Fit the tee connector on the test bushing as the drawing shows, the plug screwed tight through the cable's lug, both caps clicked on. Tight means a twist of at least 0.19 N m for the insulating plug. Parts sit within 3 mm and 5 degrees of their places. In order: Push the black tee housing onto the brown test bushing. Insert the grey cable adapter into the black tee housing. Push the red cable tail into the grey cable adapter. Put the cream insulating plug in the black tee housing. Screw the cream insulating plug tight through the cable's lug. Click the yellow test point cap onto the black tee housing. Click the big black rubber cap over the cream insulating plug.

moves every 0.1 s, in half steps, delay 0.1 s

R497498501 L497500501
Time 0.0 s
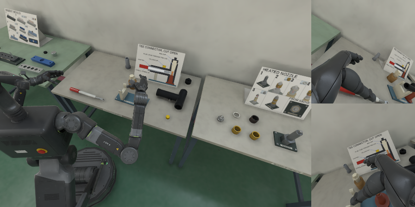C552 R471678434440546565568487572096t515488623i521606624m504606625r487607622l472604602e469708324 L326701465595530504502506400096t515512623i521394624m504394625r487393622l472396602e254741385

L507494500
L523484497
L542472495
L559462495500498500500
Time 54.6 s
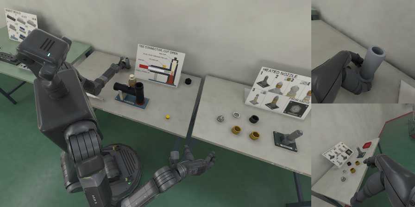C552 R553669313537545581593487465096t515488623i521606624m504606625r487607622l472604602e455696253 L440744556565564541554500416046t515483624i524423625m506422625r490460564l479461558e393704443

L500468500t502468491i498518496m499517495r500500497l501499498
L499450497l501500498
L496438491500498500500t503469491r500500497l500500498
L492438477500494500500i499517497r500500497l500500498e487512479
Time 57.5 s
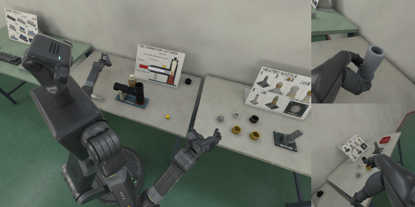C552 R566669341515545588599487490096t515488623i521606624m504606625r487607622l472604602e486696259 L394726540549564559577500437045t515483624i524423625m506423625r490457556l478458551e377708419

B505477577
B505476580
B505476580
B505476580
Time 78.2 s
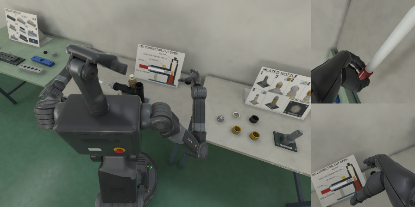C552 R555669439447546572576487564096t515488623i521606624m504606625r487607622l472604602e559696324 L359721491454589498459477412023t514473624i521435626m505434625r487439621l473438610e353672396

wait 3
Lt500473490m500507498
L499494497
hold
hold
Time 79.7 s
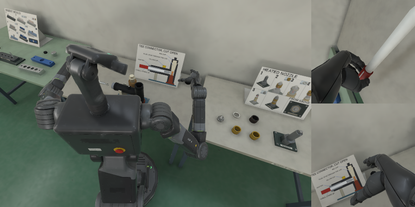C552 R555669439447546572576487564096t515488623i521606624m504606625r487607622l472604602e559696324 L352721494455589498459477412023t515473624i521435626m504434625r487439621l473438610e354670398

hold
L499496497
hold
hold
hold
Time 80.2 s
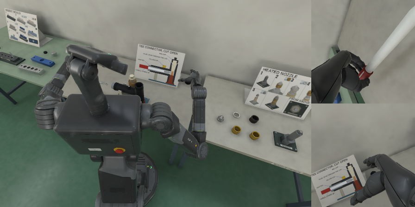C552 R555669439447546572576487564096t515488623i521606624m504606625r487607622l472604602e559696324 L351721494454589498459477412023t515473624i521435626m504434625r487439621l473438610e354669398

L510498494500498500500
L518498492503496499500
L522498490503496499500
L520498489503496499500
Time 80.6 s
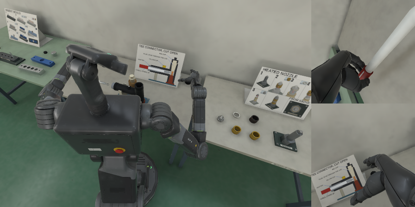C552 R555669439447546572576487564096t515488623i521606624m504606625r487607622l472604602e559696324 L353721493454589498460478411023t515473624i521435626m504434625r487439621l473438610e354670397

L522498490
L520498489503498499500
L521498491
L521498491500498500500
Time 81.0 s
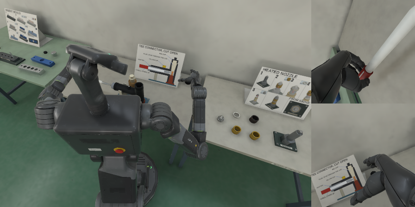C552 R555669439447546572576487564096t515488623i521606624m504606625r487607622l472604602e559696324 L358721491454589499462480410023t515473624i521435626m504434625r487439621l473438610e353672396

L522496490e498500496
L522496490e497498498
L519496490
L519496490
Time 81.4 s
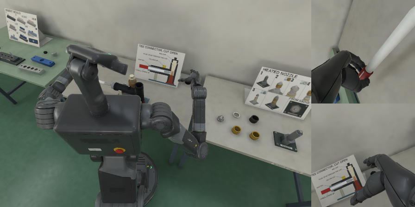C552 R556669439447545572576487564096t515488623i521606624m504606625r487607622l472604602e559696324 L362721490454589499463479410023t515473624i521435626m504434625r487439621l473438610e352673395

L521496491
L519496490
L513496494
hold
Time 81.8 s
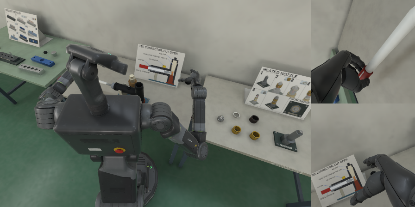C552 R556669439447546572576487564096t515488623i521606624m504606625r487607622l472604602e559696324 L366721488454589499463479410023t515473624i521435626m504434625r487439621l473438610e353674394

hold
Lt501473490
L501498498
L513498494
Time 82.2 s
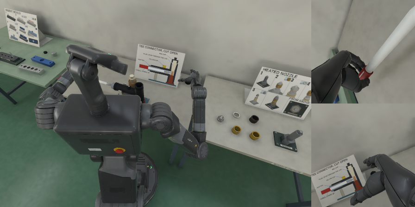C552 R556669439447546572576487564096t515488623i521606624m504606625r487607622l472604602e559696324 L366721488454589498463479410023t515473624i521435626m504434625r487439621l473438610e353674394

L525496489
L533496487
L534496485
L534498485
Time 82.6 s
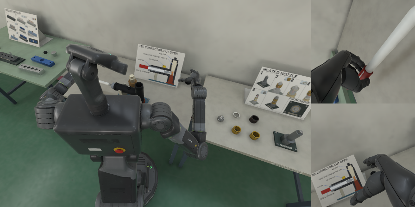C552 R556669439447545572576487564096t515488623i521606624m504606625r487607622l472604602e559696324 L372721486454589499463479410023t515473624i521435626m504434625r487439621l473438610e353675394

L534496485
L534496485
L536496486
L533498487
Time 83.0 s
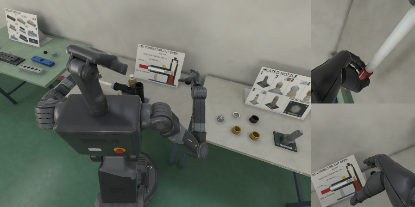C552 R556669439447545572576487564096t515488623i521606624m504606625r487607622l472604602e559696324 L379721483454589499463479410023t515473624i521435626m504434625r487439621l473438610e355677394

L528498488
L517498491
L505496496
hold
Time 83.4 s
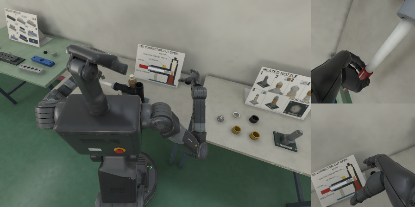C552 R556669439447545572576487564096t515488623i521606624m504606625r487607622l472604602e559696324 L384721481454589499463479410023t515473624i521435626m504434625r487439621l473438610e357678394

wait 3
L497498501
hold
L498498499
hold
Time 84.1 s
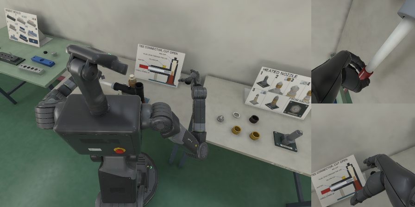C552 R556669439447545572576487564096t515488623i521606624m504606625r487607622l472604602e559696324 L384721481454589499462479410023t515473624i521435626m504434625r487439621l473438610e357678394

hold
L513498494501500498500
L528498488503500499500
L541496485503500499500
L548496481
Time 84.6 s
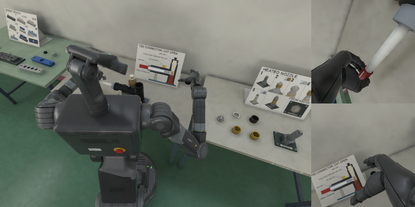C552 R556669439447545572576487564096t515488623i521606624m504606625r487607622l472604602e559696324 L388721480454589500462480409023t515473624i521435626m504434625r487439621l473438610e357679394

L551496481
L551498481
L549496480
L550498478
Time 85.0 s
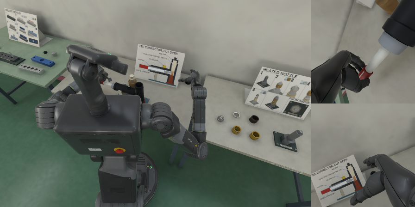C552 R556669439447545572576487564096t515488623i521606624m504606625r487607622l472604602e559696324 L399721476454589500462481409023t515473624i521435626m504434625r487439621l473438610e361681394

L549496480
L546498480
L536496486
L527498490
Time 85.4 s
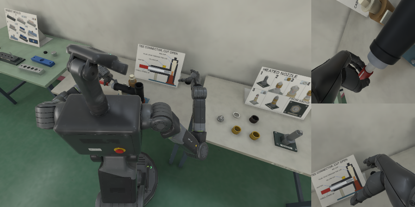C552 R556669439447545572576487564096t515488623i521606624m504606625r487607622l472604602e559696324 L409721472454589500462481409023t515473624i521435626m504434625r487439621l473438610e366683395

L518496492
L518496492
L518498492
L518498492
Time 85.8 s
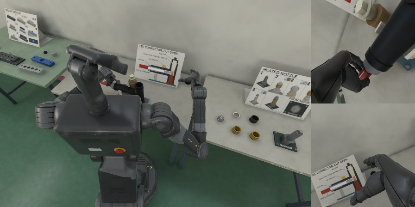C552 R556669439447545572576487564096t515488623i521606624m504606625r487607622l472604602e559696324 L413721471454589500462481409023t515473624i521435626m504434625r487439621l473438610e369684396

L518498492e506498506
L517496494
L509496496
hold
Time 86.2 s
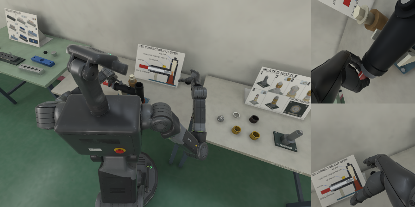C552 R556669439447545572576487564096t515488623i521606624m504606625r487607622l472604602e559696324 L417721469454589500462481409023t515473624i521435626m504434625r487439621l473438610e371684397

hold
Rm500499500
Ri498500500m500485500r500492501l500499501
Ri496500500m500453485r500462496l502480507
Ri495500500m501445465r502437471l505448498
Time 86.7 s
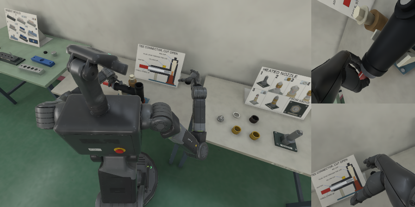C552 R556669439447545572576487564096t515488623i520606624m504597625r487602622l472603603e559696324 L417721469454589500462481409023t515473624i521435626m504434625r487439621l473438610e371684397

Rm502458453r502446450l507437471
Ri498500500m502482464r502473451l505458452
Rr501495472
Rm501498494l500500482
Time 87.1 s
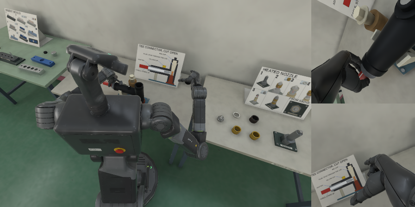C552 R556669439447545572576487564071t515488623i516604624m506545577r489540572l479537570e559696324 L417721469454589500462481409023t515473624i521435626m504434625r487439621l473438610e371684397

hold
R489500503499498497500t500505501i500495501r500500499l501501498
R474506513497494494500t500511501i500489501
R452514527491490488500t500512501i500489501
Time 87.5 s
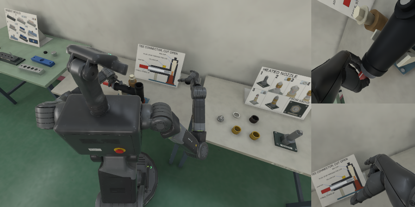C552 R554669440447547571575486565067t515491624i516602625m507543574r490540567l479539560e559696324 L417721469454589500462481409023t515473624i521435626m504434625r487439621l473438610e371684397

R429522539488486481500t500513500i500488500
R414526549486482476500t500512500i500487500
R408528551485480475500t500513500i500487500
R405528551485480475500t500505500i500496500
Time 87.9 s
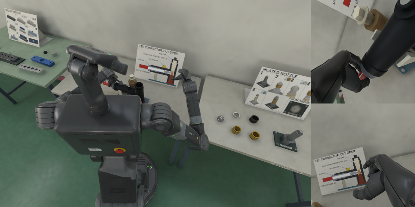C552 R539675449447560560565483574042t515507624i516585625m507543574r490540566l479539560e562695334 L417721469454589500462481409023t515473624i521435626m504434625r487439621l473438610e371684397

R405528551485480475500t500514499i500488499m500500498r500501498l500500498
R405528551485480475500t500503500i500496500m500501500r500501500l500499500
R405528551485480475500t500503500
R403528552484480472500t500506500i500493500m499500500r500499500l501500500
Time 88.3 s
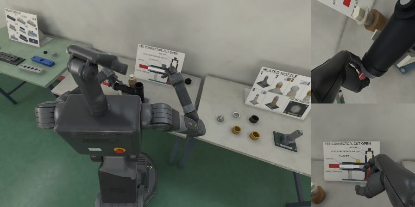C552 R519683460452576544550482585028t515517624i516576625m507544573r490541566l479539559e561693354 L417721469454589500462481409023t515473624i521435626m504434625r487439621l473438610e371684397

R403528552484480472500t499500500i500501500m500500501r500499500l500501500
R401526551484478472500t500499500
R399526550484478472500
R400524548484480472500
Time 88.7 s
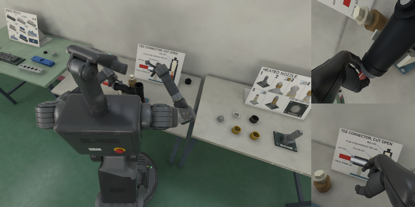C552 R499690471464589528532484593028t515517624i516577625m506544574r490540566l479539559e551691375 L417721469454589500462481409023t515473624i521435626m504434625r487439621l473438610e371684397

R398526547484480472500
R398524547487480471500
R398524547487478471500 Lt501474491i499519493r501505498
R402522545486480473500
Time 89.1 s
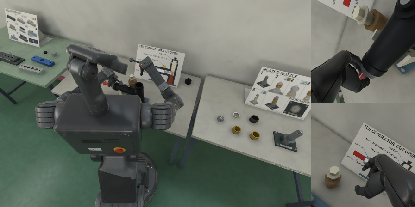C552 R478696481481597512515491598029t515516624i516577625m506544575r490540566l479540559e534685394 L417721469454589500462481409023t515473624i521435626m504434625r487439621l473438610e371684397

R409522542486482476500
R423518534490486478500l500499500
R442514524493488484500 L502496497
R464508514496492491500
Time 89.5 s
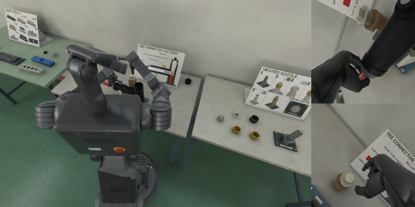C552 R461701489498600501502499600029t515516624i516577625m506544575r490540566l478539560e514675406 L417721469454589500462481409023t515473624i521435626m504434625r487439621l473438610e371684397

R486502504r500501500
R498498499
hold
hold
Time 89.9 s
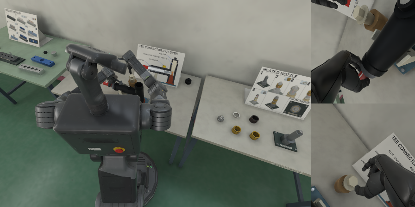C552 R458702491501600500499500600029t515516624i516577625m506544575r490540566l478539560e508672408 L417721469454589500462481409023t515473624i521435626m504434625r487439621l473438610e371684397

hold
hold
R504498498
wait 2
R502496497
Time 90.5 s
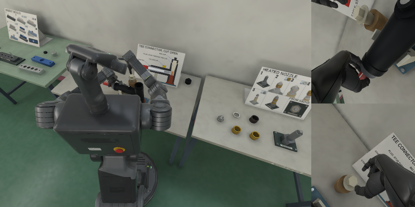C552 R458702491500600500499500600029t515516624i516577625m506544575r490540566l478539560e509672408 L417721469454589500462481409023t515473624i521435626m504434625r487439621l473438610e371684397

Lr500503499
R502500497
R502512497
R502526497500498500500
R502538497
R504544498499498502500
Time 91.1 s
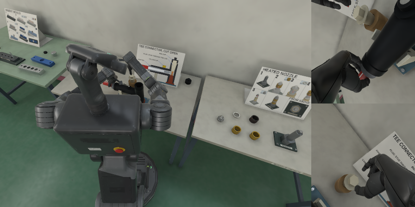C552 R458705491500600500499500600029t515516624i516577625m506544575r490540566l478539560e509674407 L417721469454589500462481409023t515473624i521435626m504434625r487439621l473438610e371684397

R502542497
R502534497
R502526497e502504497
R502522497
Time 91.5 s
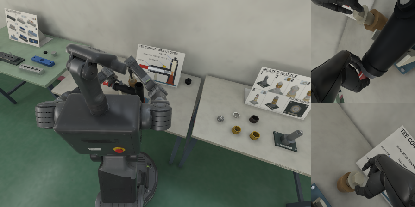C552 R458714491500600499498501600029t515516624i516577625m506544575r490540566l478539560e509677405 L417721469454589500462481409023t515473624i521435626m504434625r487439621l473438610e371684397

hold
R499502497
hold
hold
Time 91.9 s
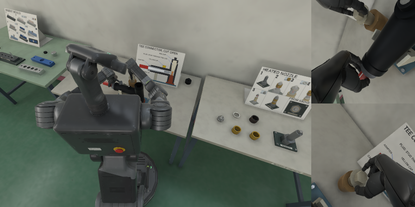C552 R458717490500600499498501600029t515516624i516577625m506544575r490540566l478539560e509677405 L417721469454589500462481409023t515473624i521435626m504434625r487439621l473438610e371684397

Rt500503500i500498500
Rt500505500i500496500
hold
Rt500504500i500496500
Rt500504500i500496500
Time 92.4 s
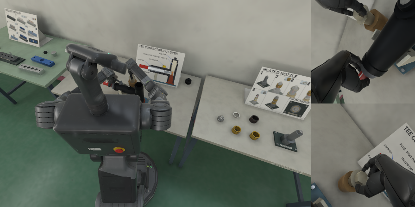C552 R458717490500600499498501600023t515520624i516574625m506544575r490540566l478539560e509677405 L417721469454589500462481409023t515473624i521435626m504434625r487439621l473438610e371684397

hold
Rt500499500i500499500
Rt501510498i501490498m500500498r500500499l501501499
Rt501522494i502479494m500500497r500500497l501501497
Rt503531490i504471490m500500497
R502496497m500500497r500500497l501500497
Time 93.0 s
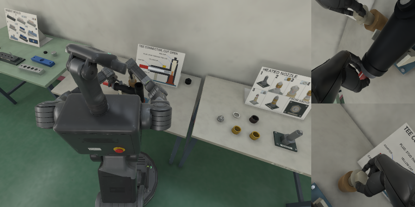C552 R458717490500600499498501600018t515523624i515570625m507544572r490541564l479540558e509677405 L417721469454589500462481409023t515473624i521435626m504434625r487439621l473438610e371684397

R502482497t503530490i504471490m500500497r500500497l500500498
R501466498m500500497l500500498
R500450500502498501500m500500497r500500497l500500498
R501442498m500500497l500501498
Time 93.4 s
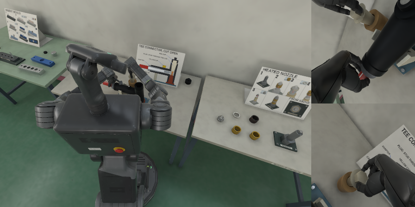C552 R458713490499600499498501600018t515524624i518570625m507544569r490540561l479540555e509677405 L417721469454589500462481409023t515473624i521435626m504434625r487439621l473438610e371684397

R502432497t504530490m500500497r500501497l500501498
R502424497
R504416489t505530490m500500497r500501498l500501498
R506408478
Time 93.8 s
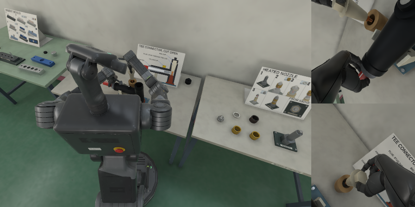C552 R458699490499600500497500600018t514524624i518570625m507544566r490541558l478541553e510672408 L417721469454589500462481409023t515473624i521435626m504434625r487439621l473438610e371684397

R512410459500498500500
R517414438500496500500m500501499r499501499e536484505
R523424425498494499500e557474505
R524428419498494499500e568460507
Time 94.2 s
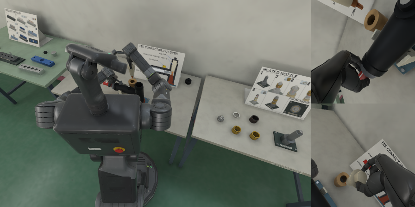C552 R461681481499600500495500600018t515524624i517570625m507545563r490542557l478541551e515669409 L417721469454589500462481409023t515473624i521435626m504434625r487439621l473438610e371684397

R523430416498494499500e558464504
R520432414498494499500e539478500
R516436412498494499500e537474501
R518442413498492499500e550456501
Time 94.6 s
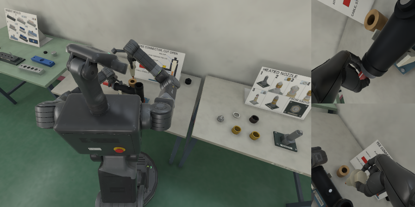C552 R465667463500600500491499600018t515524624i517570625m507545563r490542557l478541551e526662410 L417721469454589500462481409023t515473624i521435626m504434625r487439621l473438610e371684397

R535460421498492499500e570454492
R551482432497492501500e582464478
R550500453497494501500e578472474
R539510476t505530489r500501499e560476477
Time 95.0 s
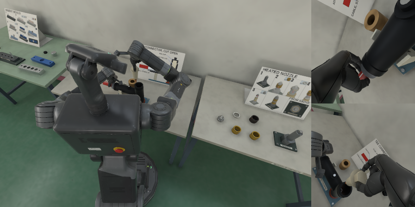C552 R473661448500600501485499599018t516524624i517570625m507545563r490542557l478541551e540654408 L417721469454589500462481409023t515473624i521435626m504434625r487439621l473438610e371684397

R521508491e534488485
R506500497
hold
hold
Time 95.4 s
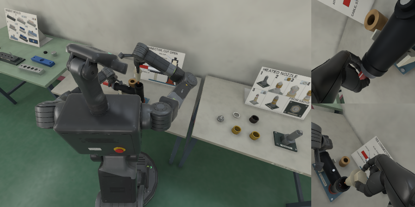C552 R476663446500600500484500599018t517525624i517570625m507545563r490543556l478541551e548651404 L417721469454589500462481409023t515473624i521435626m504434625r487439621l473438610e371684397

R504512498
R506530497
R505546496
R502552497
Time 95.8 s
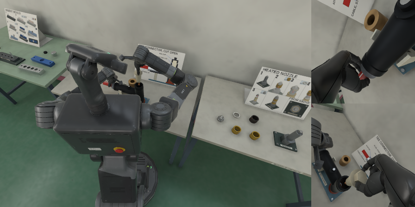C552 R477667446500600499484501599018t517525624i517570625m507545563r490543556l478541551e549653403 L417721469454589500462481409023t515473624i521435626m504434625r487439621l473438610e371684397

R501556498
R502556497
R500548496
R499542497
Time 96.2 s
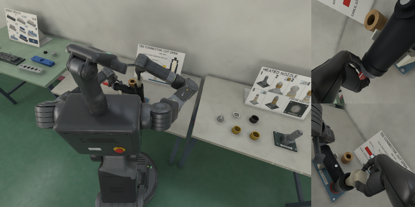C552 R477680446500600499484501599018t517525624i517570625m507545563r490543556l478541551e551660400 L417721469454589500462481409023t515473624i521435626m504434625r487439621l473438610e371684397

R501534498
R501526498
R499514497
hold
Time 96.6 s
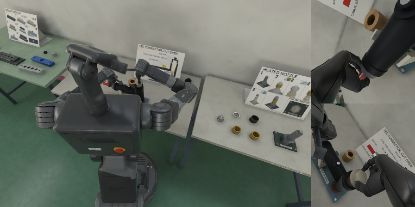C552 R477687446500600499484501599018t517525624i517570625m507545563r490543556l478541551e552664397 L417721469454589500462481409023t515473624i521435626m504434625r487439621l473438610e371684397

hold
hold
hold
R502496497
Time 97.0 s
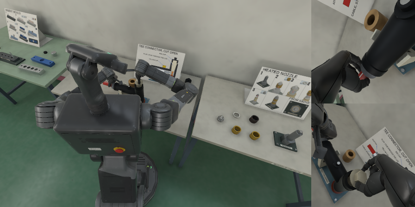C552 R477688446500600500484500599018t517525624i517570625m507545563r490543556l478541551e552665397 L417721469454589500462481409023t515473624i521435626m504434625r487439621l473438610e371684397

R502500497
R501506498
R499508497
R499508497
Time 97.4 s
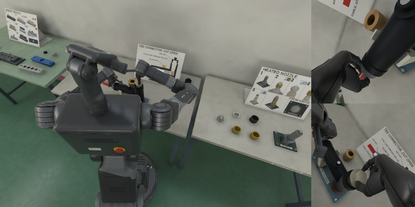C552 R477689446500600499484501599018t517525624i517570625m507545563r490543556l478541551e552665396 L417721469454589500462481409023t515473624i521435626m504434625r487439621l473438610e371684397

R499506497
R501506498
R501508498
R501508498
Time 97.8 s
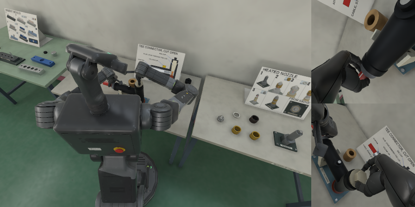C552 R477691446500600500484500599018t518525624i517570625m507545563r490543556l478541551e552666396 L417721469454589500462481409023t515473624i521435626m504434625r487439621l473438610e371684397

R502504497
Rt502529490i502470489
R501498498
hold
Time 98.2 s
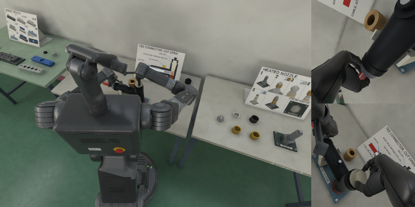C552 R477692446500600500484500599018t518524624i515570625m507545563r490543556l478541551e552667395 L417721469454589500462481409023t515473624i521435626m504434625r487439621l473438610e371684397

R504496498
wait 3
Rt500530490
hold
R503496499503512499500
R503496499503532499500
R503496499500558500500t499530490
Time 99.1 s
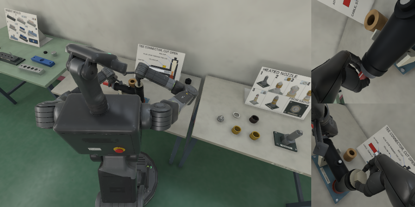C552 R477692446500600500487500599018t518524624i514570625m507545563r490543556l478541551e552667396 L417721469454589500462481409023t515473624i521435626m504434625r487439621l473438610e371684397

R503498499498584499500e434506538
R501496498500590500500e437470549
R501496498501584498500e460408560
R504496498501576498500e470368559
